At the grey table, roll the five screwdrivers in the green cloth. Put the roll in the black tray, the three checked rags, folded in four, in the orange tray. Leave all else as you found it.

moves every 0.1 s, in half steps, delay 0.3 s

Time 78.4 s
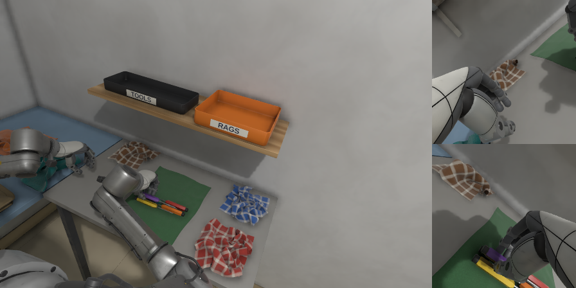C535 R459678409506599509532489594012t516536634i524563635m506563636r489561631e504652315 L397668425509599514447517417025t515470634i525429636m506429635r488428632e303631353

R500500500498500502500t499521493
R500500498t499521493e503494506
R502498498500500500500t499521493
Rt499522493i499488496r499499500
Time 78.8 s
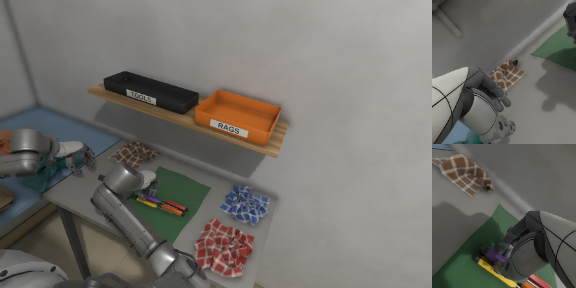C535 R459680409506600506533493594012t516535634i524563635m506563636r489561631e502652316 L397668425509599514447517417025t515470634i525429636m506429635r488428632e303631353

Rt499522492
R500498496t499522492
Rt499511497i499494498m500496498
Rt500499500i499500500m500499500r501500500
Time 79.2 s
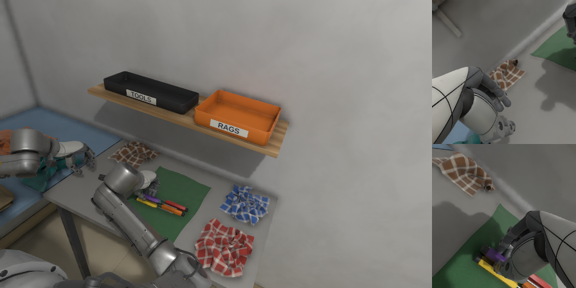C535 R459680409506600505533493594012t516536634i525563636m506563636r489561631e503651316 L397668425509599514447517417025t515470634i525429636m506429635r488428632e303631353

Ri499501500m500501500
Rr500501500
Rt500500499i500501500m500501500r500502500
Rt500499500i500501500m500501500
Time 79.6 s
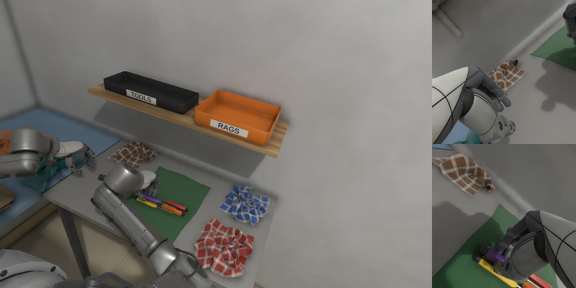C535 R459680409506600505533493594014t516534635i525564636m507564636r489561631e503652316 L397668425509599514447517417025t515470634i525429636m506429635r488428632e303631353

Rt499496500i500505500m500505500r500505500
Rt499495500i500507500m500507500r500509500
Rt500497500
Rr500505500
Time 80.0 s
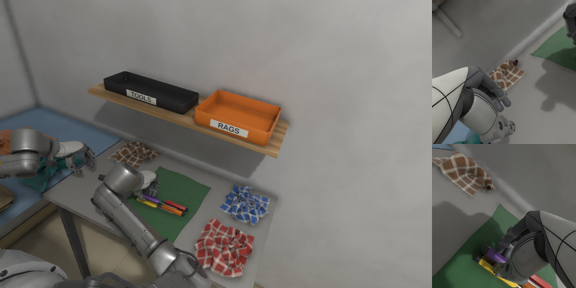C535 R459680409506600505533493594017t516533634i525566636m507565636r489563631e503652316 L397668425509599514447517417025t515470634i525429636m506429635r488428632e303631353

Rm500501499r500502500
Ri500500499m500500499
hold
hold
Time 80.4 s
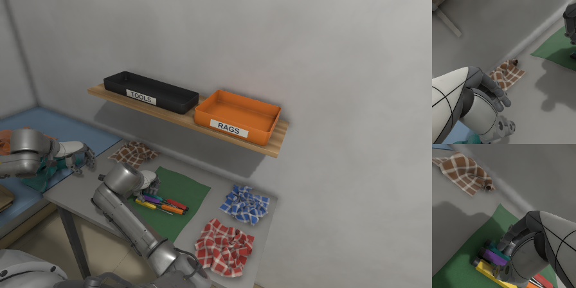C535 R459680409506600505533493594027t515529634i525572636m507572636r489572631e503652316 L397668425509599514447517417025t515470634i525429636m506429635r488428632e303631353

Rt500501500
hold
hold
hold
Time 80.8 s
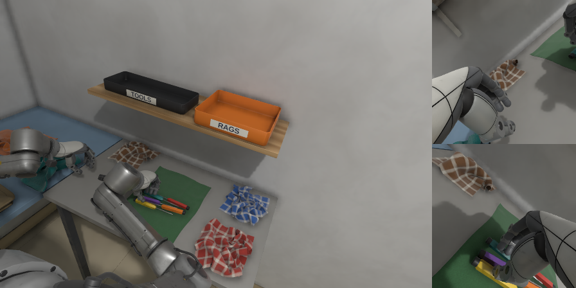C535 R459680409506600505533493594027t515529634i525572635m507572635r489572631e503652316 L397668425509599514447517417025t515470634i525429636m506429635r488428632e303631353

hold
R502492498t500499499m500501500r500501500 Lt500501500i500498500m500498500r500499500
R502486498
R500476498t500499500 Lr500499500
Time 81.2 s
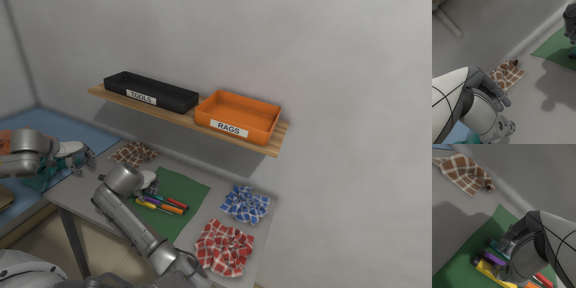C535 R459680409506600505533493594026t515530634i525572635m507572635r489572631e503652316 L397668425509599514447517417025t515470634i525429636m506429635r488428632e303631353

R500470496
R507474489
R514484477
R523494464500498502500
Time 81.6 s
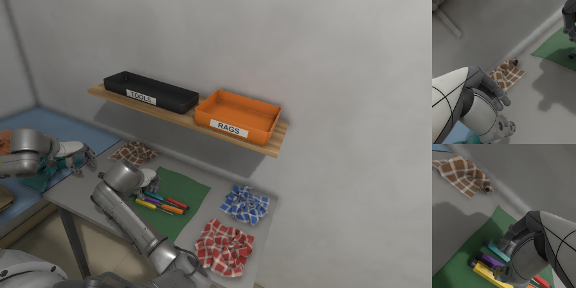C535 R459676409506600505533493594028t515529634i525572635m507573635r489573631e503651317 L397668425509599514447517417028t515471634i525427636m506427635r488427632e303631353

R530500454498498502500 L502498496
R534504451498498502500 L513500487
R534506451e536510461 L524504478498500502500
R534506451498498502500e538508461 L539508465496498502500
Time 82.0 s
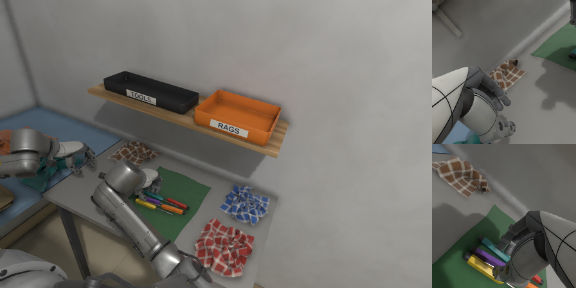C535 R463674403505600505532493594028t515529634i525572635m507573635r489573631e507653312 L397668425509599514447517417028t515471634i525427636m506427635r488427632e303631353

R534506451e534508459 L550512456496498504500
R532504451498498504500e532508457 L556512451496498504500
R532504451e532506455 L557512449494498503500
R532506451 L557514449494496503500
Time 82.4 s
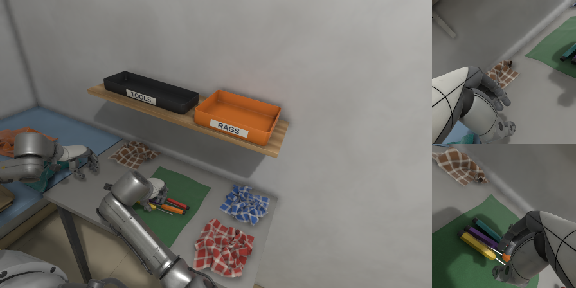C535 R471676392504600504531495595028t515529634i525572635m507573635r489573631e515655303 L406671418507599512447514416028t515471634i525427636m506427635r488427632e308637353

R534506451498498502500 L557512449496498504500
R534506451 L557512449496498504500
R534504451498498502500 L557512449494498503500
R532504451 L556514451494498503500
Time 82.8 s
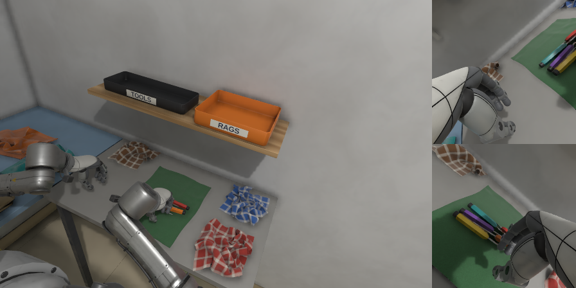C535 R476677383502600503530496595028t515529634i525572635m507573635r489573631e521656293 L416673409505599509449510415028t515471634i525427636m506427635r488427632e319645354

R530506452498500502500 L556514451494498503500
R526504460498500502500e528492460 L555514451496496504500e560528499
R521502472 L553512450496496504500
R509502485 L544512460496498502500
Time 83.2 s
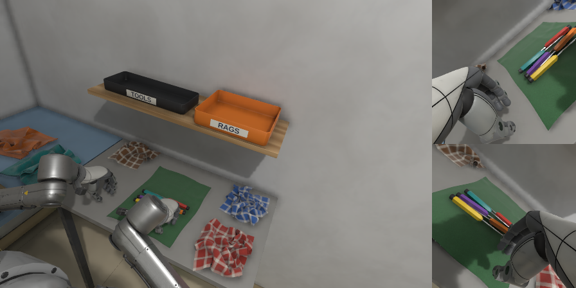C535 R483678373501600502529497596028t515529634i525572635m507573635r489573631e527657282 L427676398503600505450505413028t515471634i525427636m506427635r488427632e331653353

R503500494 L533508471496500502500
L515502485
L505500492
hold
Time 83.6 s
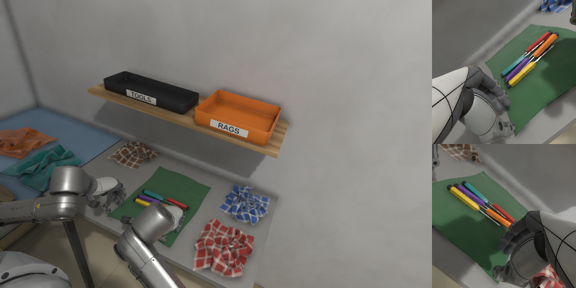C535 R485679369500600502529498596028t515529634i525572635m507573635r489573631e530655278 L436679390501600502452502412028t515471634i525427636m506427635r488427632e341657352

hold
hold
hold
R498500500 L498498500
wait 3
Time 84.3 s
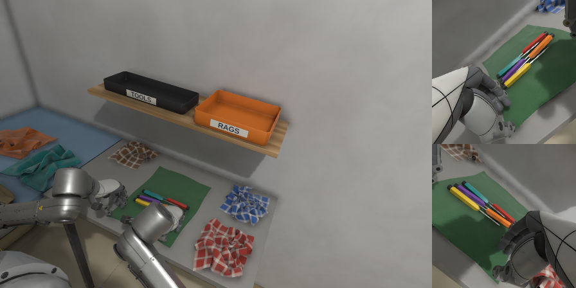C535 R485679369501600502529498596028t515529634i525572635m507573635r489573631e530655278 L437679389500600502452502413028t515471634i525427636m506427635r488427632e342658352

R500504498 L500502500
R500508500 L502508502
R500514500 L502514504
R500518500 L503518506
R500518498 L504518504
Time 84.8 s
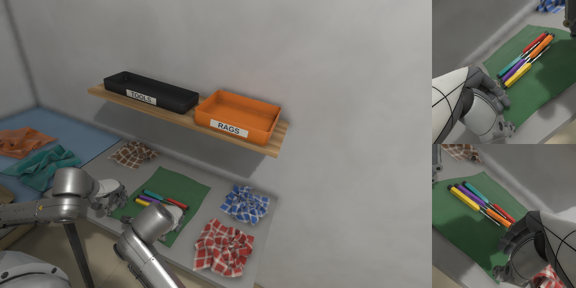C535 R485680370501600502529498596028t515529634i525572635m507573635r489573631e529656278 L437679390501600502452502413028t515471634i525427636m506427635r488427632e342658352

R500514498 L502514502
R500512498 L500512500
R500510498 L500508500
R498506500 L500506498
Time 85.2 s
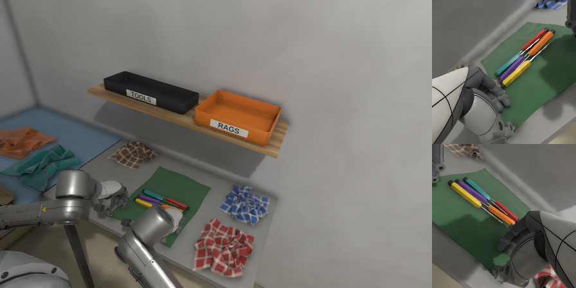C535 R485683370501600502529498596028t515529634i525572635m507573635r489573631e529656276 L437683391500600502451502413028t515471634i525427636m506427635r488427632e342658351

R498504500
hold
hold
Rt500501500m500499500r500498500 Lt500499500i500503500m500501500r500502500
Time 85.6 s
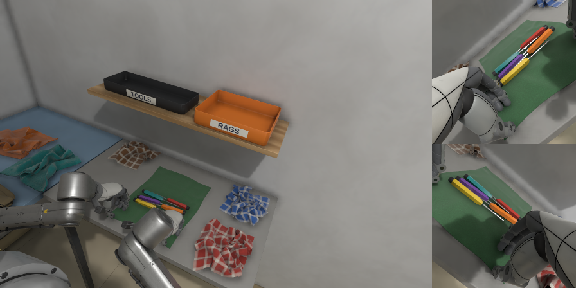C535 R485685370501600502529498596027t515529634i525572635m507573635r489573631e529656276 L438685391501600502452502413028t515471634i525427636m506427635r488427632e341658350

Rt501504500i500497500m500495500r500495500 Lt501496500i500506500m500505500r500506500
hold
Rt501504500i500496500m500495500r500495500 Lt501496500i500507499m500505500r500506500
Rt501504500i500496500m500495500r500495500 Lt501497500i500507499m500505500r500506500
Rm500495500r500495500 Lt501497500m500505500r500506500
